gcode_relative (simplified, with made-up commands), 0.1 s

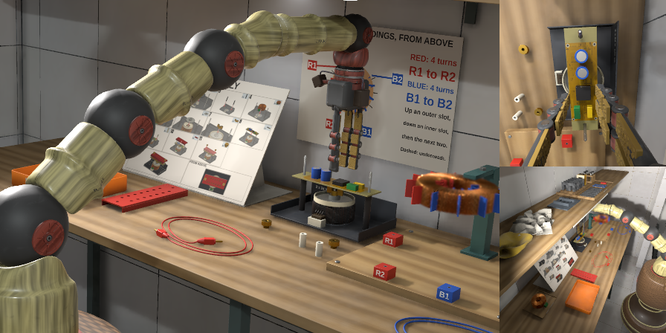R 832 -46 148, 0 0 -100, 100 -3 0, 41. Base. Camera -682 -997 585, 76 60 -25, 63 -77 6

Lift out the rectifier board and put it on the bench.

G91 G1 X0.2 Y0.2 Z-2.4
